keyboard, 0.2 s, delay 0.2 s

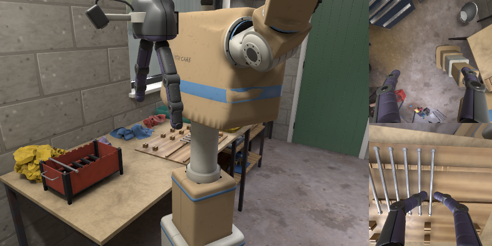R 69 596 1453, 1 100 -1, -51 0 -86, 12, tips 0 -15 146, 0 14 146. L -43 112 395, 0 100 0, -46 0 89, 126, tips 0 75 146, 0 -74 147. Base. Camera 672, 0 34 94, 100 -1 0

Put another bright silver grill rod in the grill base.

R> a1 f1 s1
